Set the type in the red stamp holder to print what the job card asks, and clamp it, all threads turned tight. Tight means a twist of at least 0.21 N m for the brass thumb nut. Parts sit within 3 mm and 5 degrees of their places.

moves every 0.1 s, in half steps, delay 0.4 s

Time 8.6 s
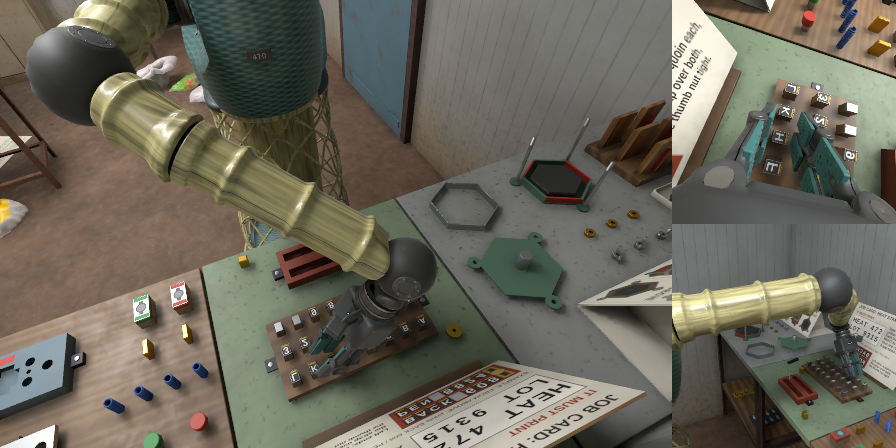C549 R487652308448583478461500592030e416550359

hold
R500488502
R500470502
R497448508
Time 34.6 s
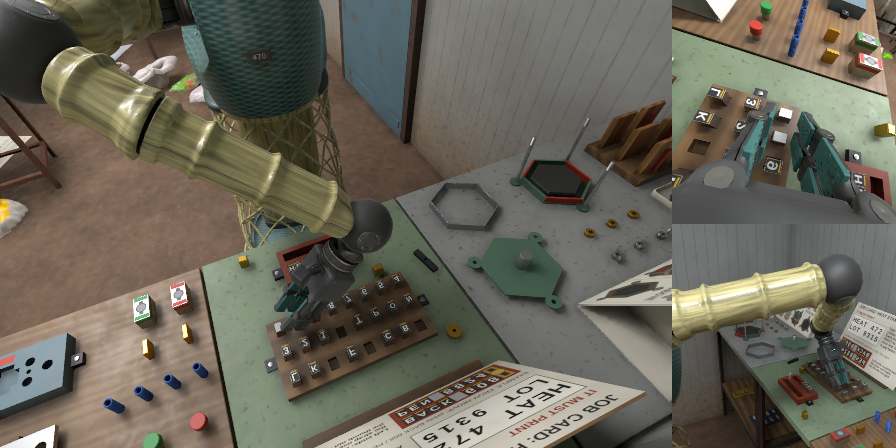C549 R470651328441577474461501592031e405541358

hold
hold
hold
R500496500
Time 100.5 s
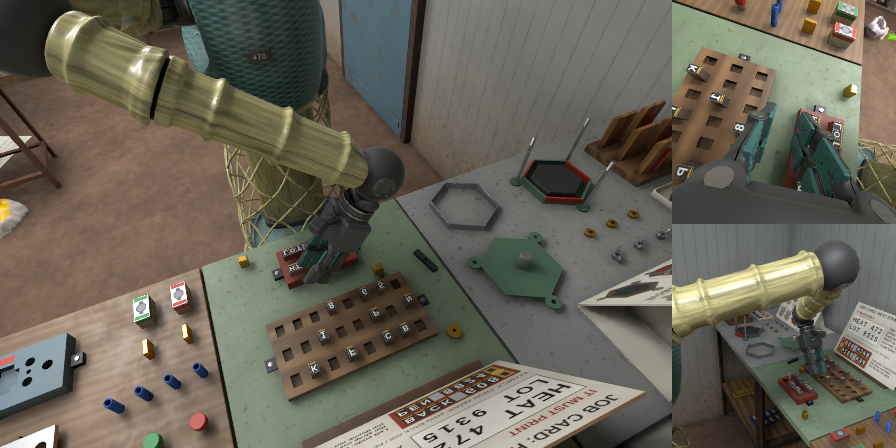C549 R480644345449583479462500592031e407534360

R503514462
R503512486
hold
R502502500498498500500
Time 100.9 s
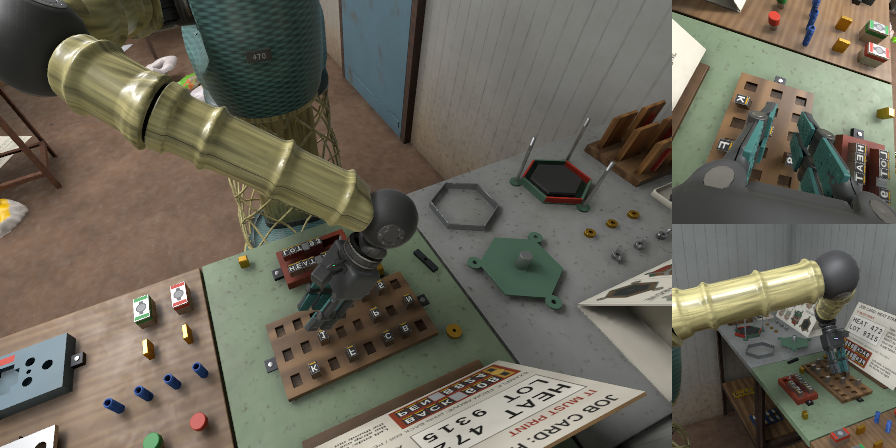C549 R482644323449583479462500592031e408539359

hold
hold
R500498502
hold
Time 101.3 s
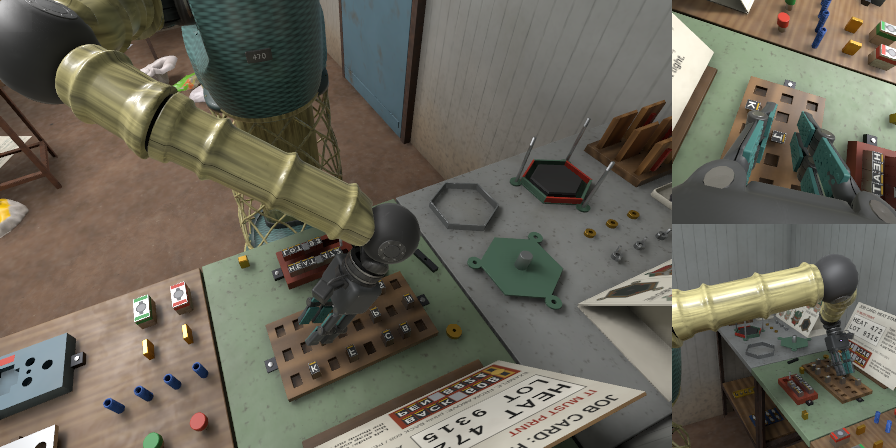C549 R482646319449583478461500592031e410542359

hold
R500500500
R500508500
R498520500
R498526500
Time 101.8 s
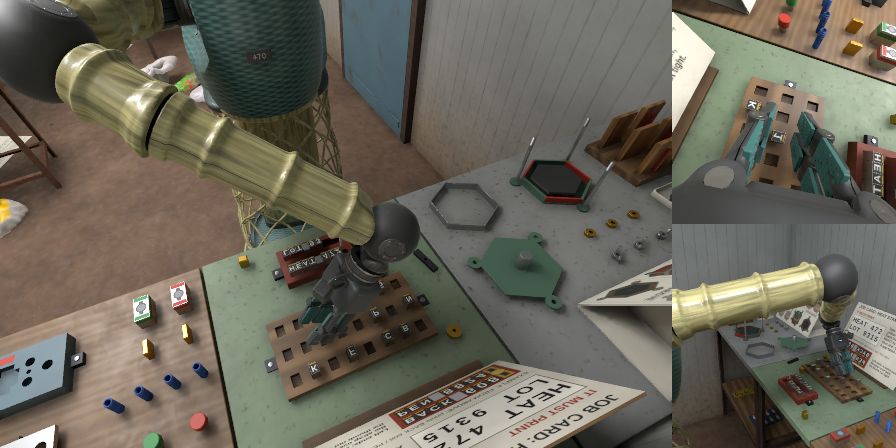C549 R482646320449583478461501592031e410541359

R500520500
R500512500
hold
hold
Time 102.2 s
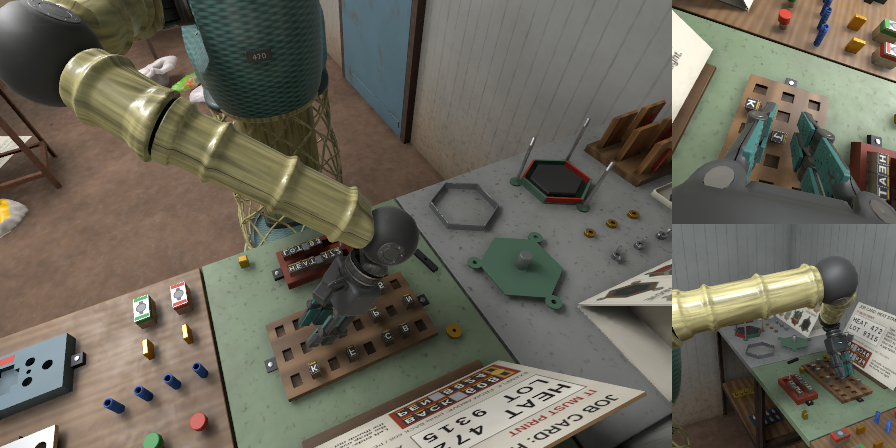C549 R482649319449583478461501592031e410543359

R500498500500500500478
hold
hold
hold
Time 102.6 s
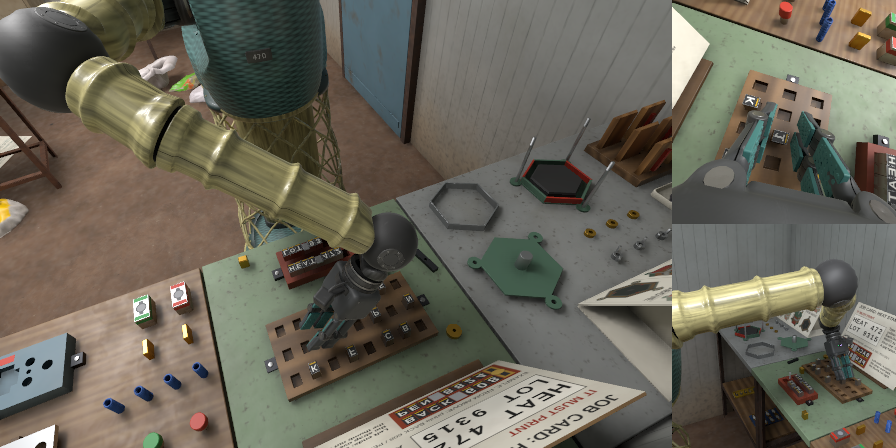C549 R482652319449583478461501592031e411545359

R500498500
R500480502
R500458504
R499438516
R501432532
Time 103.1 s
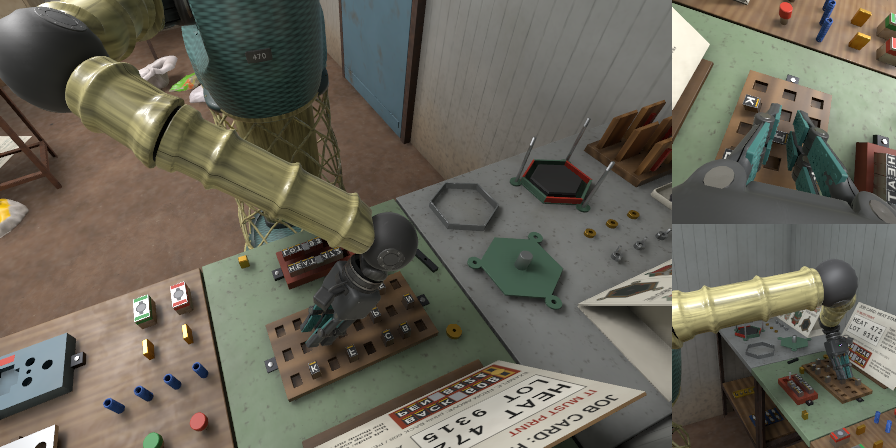C549 R482651319449583478461501592019e411544359

R502450562
R500474588
R499490600
R499498602
